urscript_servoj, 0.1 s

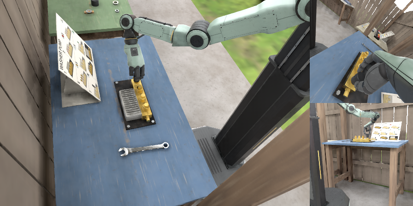R joints 40 45 42 29 -110 -125, 562 -296 960, 0 0 -100, 0 100 0, 29, tips 19 31 149, 31 78 150, 8 80 150, -13 49 79. Torso joints 792. Base. Camera 806 488 1817, -26 -54 -80, -95 30 11
servoj([0.6959, 0.7867, 0.7265, 0.5125, -1.9129, -2.1883])
rq_move(191)
set_thumb([0.019, 0.031, 0.149])
set_index([0.031, 0.078, 0.150])
set_middle([0.008, 0.080, 0.150])
set_ring([-0.013, 0.049, 0.079])
set_torso([0.792])
set_base([0.000, 0.000, 0.0000])

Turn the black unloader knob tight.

servoj([0.7180, 0.7225, 0.8499, 0.5674, -1.8939, -2.0341])
rq_move(229)
set_thumb([0.020, 0.043, 0.146])
set_index([0.030, 0.074, 0.148])
set_middle([0.008, 0.075, 0.148])
set_ring([-0.013, 0.049, 0.075])
set_base([0.000, 0.000, 0.0003])
